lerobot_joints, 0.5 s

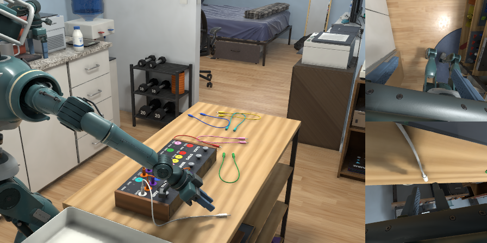R joints 49 105 -94 73 -57 7 -4, 280 -811 855, 53 -48 -70, 68 73 2, 28. L joints -21 126 52 115 -48 96 -130, 331 251 1152, 0 0 -100, 0 -100 0, 110. Torso joints 360. Base. Camera -575 -1460 1621, 68 61 -41, 67 -74 1
{"right_j1.pos": 49.0, "right_j2.pos": 105.3, "right_j3.pos": -94.5, "right_j4.pos": 72.6, "right_j5.pos": -57.1, "right_j6.pos": 7.2, "right_j7.pos": -3.8, "right_grip.pos": 25, "left_j1.pos": -20.6, "left_j2.pos": 125.9, "left_j3.pos": 52.2, "left_j4.pos": 115.3, "left_j5.pos": -48.3, "left_j6.pos": 96.3, "left_j7.pos": -129.5, "left_grip.pos": 100, "t1.pos": 360.3, "forward.pos": 0.0, "left.pos": 0.0, "turn_left.pos": 0.0}

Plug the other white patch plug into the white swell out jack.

{"right_j1.pos": 50.0, "right_j2.pos": 101.6, "right_j3.pos": -95.0, "right_j4.pos": 67.5, "right_j5.pos": -56.5, "right_j6.pos": 8.7, "right_j7.pos": -4.4, "right_grip.pos": 25, "left_j1.pos": -20.7, "left_j2.pos": 126.0, "left_j3.pos": 52.2, "left_j4.pos": 115.3, "left_j5.pos": -48.4, "left_j6.pos": 96.3, "left_j7.pos": -129.5, "left_grip.pos": 100, "t1.pos": 360.3, "forward.pos": 0.0, "left.pos": 0.0, "turn_left.pos": 0.0}
